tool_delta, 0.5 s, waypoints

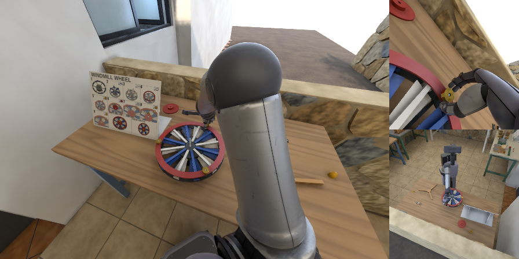R 63 450 475, 0 100 -1, 37 1 93, 31, tips 12 17 104, 20 61 105, 6 61 105, -8 34 55. Base. Head -26 46. Camera 540, 0 72 70, 100 0 0

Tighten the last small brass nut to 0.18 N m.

R502499501500500382501t499500500i500499500m500500500r500500500 B500500500 E500500
